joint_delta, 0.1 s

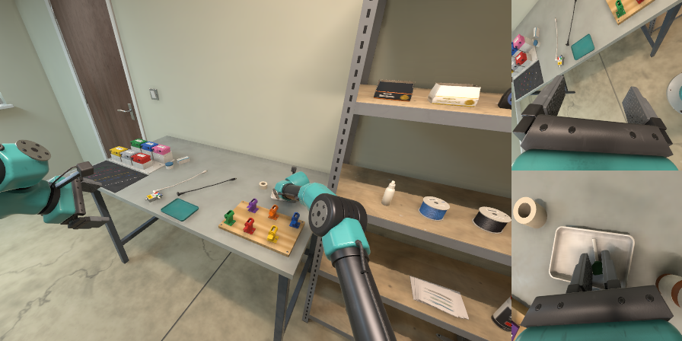R joints 0 67 54 -38 23 -155, 949 -261 27, 64 3 -76, 0 -100 -4, 19. L joints 6 3 107 21 32 77, 552 358 322, 63 -38 -67, -77 -37 -52, 94. Camera 60 -9 677, 87 -9 -49, -10 -100 0

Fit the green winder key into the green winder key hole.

R497486514496502506481
